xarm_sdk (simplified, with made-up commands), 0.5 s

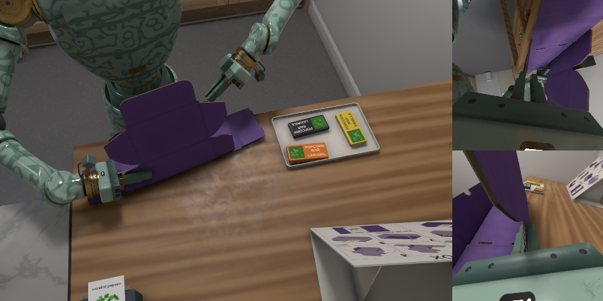R 568 -86 43, 9 97 -22, 93 0 36, 3. L 432 155 85, 15 -82 -55, 91 -11 41, 12. Base. Camera 1046 -54 876, -47 19 -86, 40 92 -2
right.set_servo_cartesian([567.7, -85.6, 42.5, 121.0, -64.8, 146.3])
right.set_gripper_position(20)
left.set_servo_cartesian([431.9, 154.6, 84.9, 143.5, 46.6, 55.0])
left.set_gripper_position(90)
base.move(0.0, 0.0, 0.0)

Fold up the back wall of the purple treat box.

right.set_servo_cartesian([578.6, -85.9, 45.4, 154.0, -75.2, 115.7])
right.set_gripper_position(0)
left.set_servo_cartesian([418.2, 180.2, 82.8, 130.7, 9.1, 14.4])
left.set_gripper_position(0)
base.move(0.0, 0.1, 0.0)
